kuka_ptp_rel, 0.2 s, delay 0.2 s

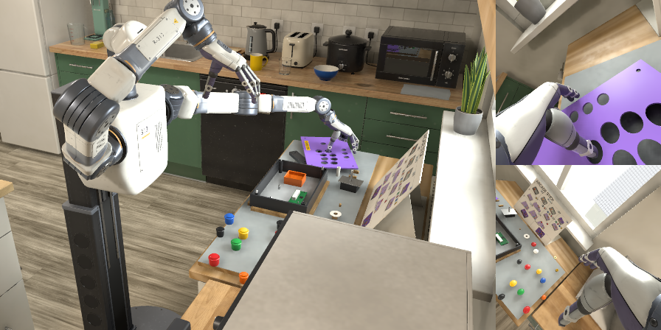R joints 143 40 -86 100 110 -94 51, 420 -120 519, 0 0 -100, 97 26 0, 96, tips 15 -12 123, 21 106 124, 4 106 125, -13 107 122, -28 104 102. L joints 68 56 -59 26 84 -48 -17, 628 704 46, 1 0 -100, -94 -34 -1, 96, tips 15 8 124, 23 -102 125, 7 -103 125, -10 -41 58, -22 -40 54. Torso joints 702. Camera 795 -1181 897, -26 85 -45, 95 31 2

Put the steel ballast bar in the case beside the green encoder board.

R: PTP_REL {A1 -0.04, A2 -0.06, A3 -0.03, A4 -0.07, A5 -0.03, A6 0.02, A7 -0.03}
L: PTP_REL {A1 1.02, A2 0.35, A3 -0.02, A4 0.61, A5 -0.79, A6 -1.07, A7 0.58}
L: SET_ring({ring_x 0.0, ring_y -0.4, ring_z 1.7})
L: SET_little({little_x -0.2, little_y 0.3, little_z 1.2})
